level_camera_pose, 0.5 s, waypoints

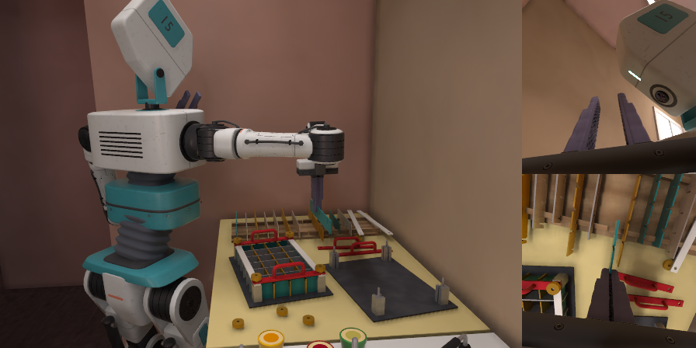R 178 396 1276, 0 100 1, 99 0 13, 2. L -230 17 1352, 50 -74 -44, -76 -14 -63, 30. Base. Camera 1347, -1 21 98, 100 3 0
R544599569500600501599500513002 L443504588550426456424486437030 B500500500

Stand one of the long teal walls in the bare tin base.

R552599523500600500598500518000 L442504588550426456424486437030
